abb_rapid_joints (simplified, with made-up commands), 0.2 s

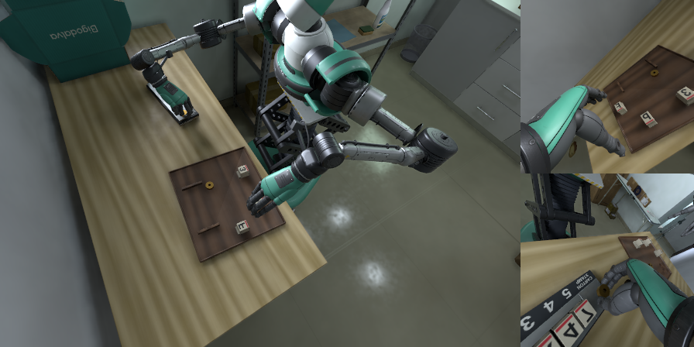R joints 74 28 -54 76 98 -101 -84, 514 -86 48, 0 1 -100, -63 78 1, 23, tips 16 27 125, 24 66 125, 6 65 125, -10 40 66, -22 39 60. L joints 108 118 -79 133 89 -67 17, 384 417 175, 0 -1 -100, -100 1 0, 96, tips 15 12 123, 21 -106 124, 4 -106 125, -13 -107 122, -28 -104 102. Torso joints 169. Base. Camera 572 639 786, -27 -42 -86, -91 40 9
T_ROB_R: MoveAbsJ [74.2,27.7,-54.5,76.4,98.1,-100.9,-83.8], v10, fine, tool0;
T_ROB_R: g_MoveTo 23.1;
T_ROB_R: Set_thumb [15.9,27.4,124.7];
T_ROB_R: Set_index [23.6,66.3,125.4];
T_ROB_R: Set_middle [6.1,64.8,125.0];
T_ROB_R: Set_ring [-9.5,40.1,66.1];
T_ROB_R: Set_little [-21.5,38.7,59.7];
T_ROB_L: MoveAbsJ [107.6,117.6,-79.2,132.9,88.8,-66.7,16.7], v10, fine, tool0;
T_ROB_L: g_MoveTo 96.0;
T_ROB_L: Set_thumb [15.1,12.0,123.1];
T_ROB_L: Set_index [21.1,-105.7,124.2];
T_ROB_L: Set_middle [4.0,-106.2,125.3];
T_ROB_L: Set_ring [-12.5,-106.9,121.5];
T_ROB_L: Set_little [-28.1,-104.4,102.2];
Set_torso [169.1];
Set_base [0.0,0.0,0.0];

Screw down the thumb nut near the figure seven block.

T_ROB_R: MoveAbsJ [69.2,35.6,-52.0,88.5,95.4,-87.0,-61.4], v300, fine, tool0;
T_ROB_R: g_MoveTo 5.4;
T_ROB_R: Set_thumb [16.2,43.1,119.7];
T_ROB_R: Set_index [22.7,60.1,123.4];
T_ROB_R: Set_middle [6.1,60.1,122.5];
T_ROB_R: Set_ring [-9.5,40.2,63.6];
T_ROB_R: Set_little [-20.5,39.7,57.5];
T_ROB_L: MoveAbsJ [107.7,117.7,-79.2,132.9,88.9,-66.7,16.6], v10, fine, tool0;
Set_base [0.0,-0.1,0.0];
